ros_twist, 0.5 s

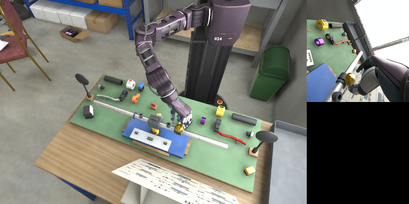R 614 -245 1049, 36 -10 -93, 30 96 1, 23, tips 13 14 104, 13 64 105, 5 37 62, -8 34 53, -19 34 48. Base. Camera 1011 -301 1725, -59 -6 -80, -4 100 -5

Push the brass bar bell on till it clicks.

twist: {linear: {x: 0.007, y: 0.029, z: -0.009}, angular: {x: -0.22, y: -0.26, z: -1.17}}
gripper: {position: 0.024}
thumb: {thumb_x: 0.000, thumb_y: 0.000, thumb_z: 0.000}
index: {index_x: 0.000, index_y: 0.000, index_z: 0.000}
middle: {middle_x: 0.000, middle_y: 0.000, middle_z: 0.000}
ring: {ring_x: 0.000, ring_y: 0.000, ring_z: 0.003}
little: {little_x: 0.001, little_y: -0.003, little_z: 0.003}
cmd_vel: {linear: {x: 0.000, y: 0.000}, angular: {z: 0.000}}
